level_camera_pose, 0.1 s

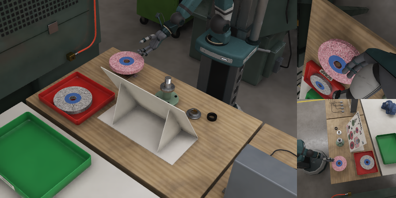R 0 1036 1598, -78 -5 -62, -11 99 6, 42, tips 15 18 125, 21 75 125, 4 75 125. Base. Camera 1180, 2 65 76, 100 -4 0
R500759650422495438489599506042t500500500i500500500m500500500 B500500500

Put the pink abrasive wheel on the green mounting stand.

R500759649421495438489599506042 B459500500
